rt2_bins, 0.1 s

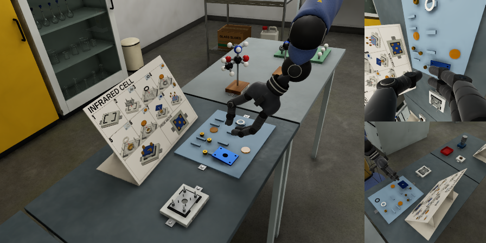R 774 -14 116, 61 20 -77, -79 19 -58, 13, tips 0 -18 176, 15 17 178, -15 17 178. Camera 491 718 684, 46 -69 -57, -86 -49 -10

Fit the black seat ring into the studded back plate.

0 124 105 129 123 130 126 233 128 128 128 128 128 128 128 128 128
